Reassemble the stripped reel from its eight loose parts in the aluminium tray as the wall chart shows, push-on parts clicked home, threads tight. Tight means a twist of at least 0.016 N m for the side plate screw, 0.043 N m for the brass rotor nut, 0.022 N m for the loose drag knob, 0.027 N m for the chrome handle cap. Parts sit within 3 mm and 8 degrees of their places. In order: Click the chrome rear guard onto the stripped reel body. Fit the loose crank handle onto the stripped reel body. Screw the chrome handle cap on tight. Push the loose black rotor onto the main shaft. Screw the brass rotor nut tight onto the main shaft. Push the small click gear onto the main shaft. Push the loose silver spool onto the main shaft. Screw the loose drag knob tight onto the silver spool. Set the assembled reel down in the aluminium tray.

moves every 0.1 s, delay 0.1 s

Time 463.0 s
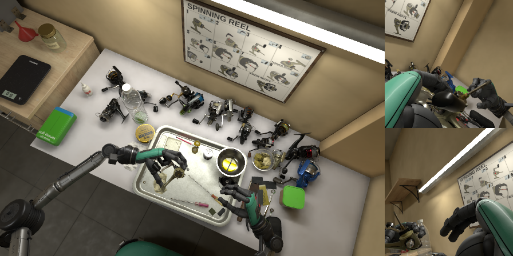C569 R529711271411515543517423562022t515528624i524566625m506566625r490540566l479539560e538734163 L486706287568530434427521435084t514505625i524408626m506402626r490457556l478458551e369701251

R473489509520498496500e480505523 L491492495485488497500e479503484
R472490509519499496500 L490492495486488497500e480502484
R472490509519499496500 L490492494486488497500e481501484
R473490509519498495500e489498522 L491492495485488497500t503467502e482498484
R473490509519498495500e495495522 L491492494485488497500e483498485
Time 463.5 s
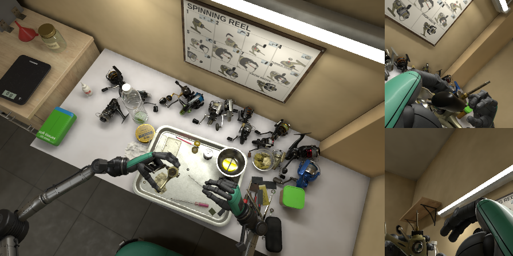C569 R515706276411507544509406533023t515528625i523566625m506566625r490540566l479539560e529735174 L482701284583511445444505417084t514505625i524408626m506402626r490457556l478458551e359701243

R473490509519498495500e494495522 L492492494486489498500e484496487
R472490509519499496500e489495524 L495495496491493498500e490496492
R474490508518499496500e488494524 L498497499e496498497
R483494505512499497500 Le500501500
hold
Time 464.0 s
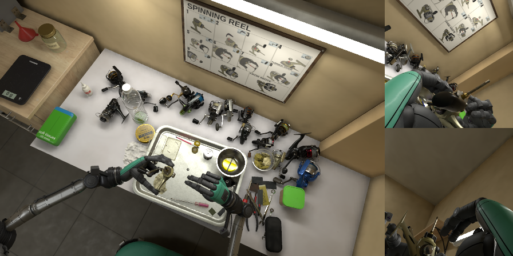C569 R502701281410500543501400502023t515528625i523566625m506566625r490540566l479539560e525733185 L480699283589500455455493411084t516505625i524408626m506402626r490457556l478458551e355699239

R500500500
L500498499
hold
Lt501467501
hold
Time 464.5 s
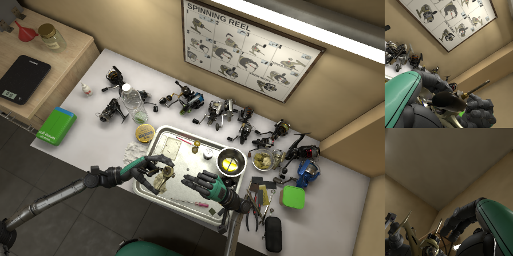C569 R501701281410500543500400500023t515528625i523566625m506566625r490540566l479539560e525733185 L480699283589500455455493411084t516505625i524408626m506402626r490457556l478458551e354699239

R500501500
hold
hold
hold
R499501500484500506500
R498502500468499512500 Lt500467501
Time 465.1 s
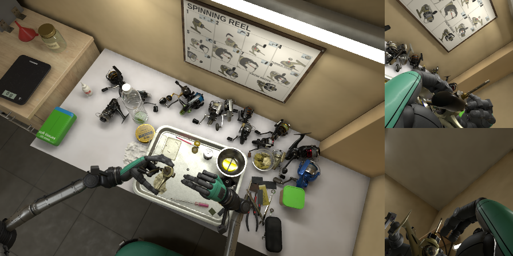C569 R501701281410500543500400501023t515528625i523566625m506566625r490540566l479539560e525734184 L480699283589500455455493411084t516505625i524408626m506402626r490457556l478458551e354699239

R497502499459500517500
R498499498459501518500e512506460
R498499499459501519500
R498499499459501519500
R497500499460501519500e556480473
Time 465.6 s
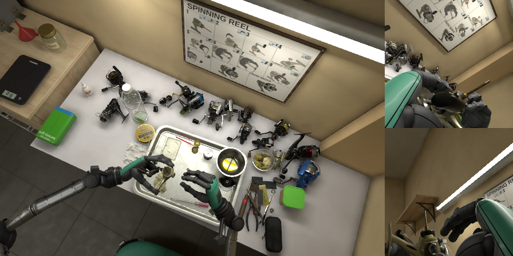C569 R500702282409503541527427563023t515528625i523566625m506566625r490540566l479539560e533736166 L480699283589500455455493411084t515505625i524408626m506402626r490457556l478458551e355699239

R497500499461501518500
R498501499467501515500
R499501499474501511500
R498501499478500509500
R499501499479500508500
